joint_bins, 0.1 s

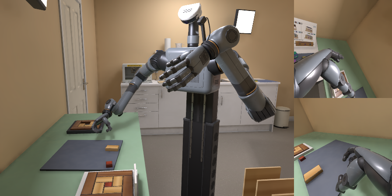R joints -41 61 -7 101 -21 12 127, 389 -402 62, 30 64 -71, 89 -45 -3, 29, tips 17 16 108, 27 78 109, 6 44 75, -13 40 66. L joints 28 40 3 127 56 -86 99, 585 180 469, 25 -87 -43, -84 -42 35, 96, tips 17 13 122, 29 -106 123, 6 -107 125, -18 -107 121. Torso joints 799. Base. Camera 1163 552 524, -77 -61 -20, -62 78 0

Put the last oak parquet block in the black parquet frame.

135 137 121 126 128 134 125 76 128 128 128 128 128 128 128 128 128 128 128 128 129 128 128 128 128 127 128 255 128 128 128 128 128 128 128 128 128 128 128 128 127 128 128 128
